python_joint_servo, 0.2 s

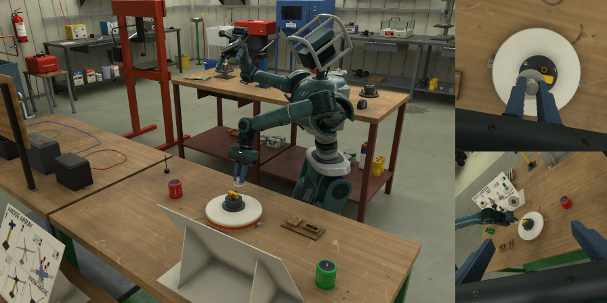R joints 95 44 -39 103 -75 84 35, 433 -115 1414, 39 75 -54, 65 -64 -41, 110. L joints -41 126 30 114 -91 66 93, 452 355 1065, 21 22 -95, 70 -72 -1, 16. Torso joints 478. Base. Camera 625 1626 1765, -9 -91 -41, -99 11 -3
right.servo_j([1.656, 0.774, -0.675, 1.804, -1.304, 1.474, 0.612])
right.gripper.move(0.110)
left.servo_j([-0.722, 2.192, 0.526, 1.986, -1.585, 1.145, 1.631])
left.gripper.move(0.016)
torso.move(0.478)
base.move(0.000, 0.000, 0.000)

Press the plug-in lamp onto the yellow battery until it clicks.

right.servo_j([1.656, 0.774, -0.675, 1.804, -1.303, 1.473, 0.612])
left.servo_j([-0.805, 2.253, 0.551, 1.929, -1.586, 1.087, 1.649])
left.gripper.move(0.000)
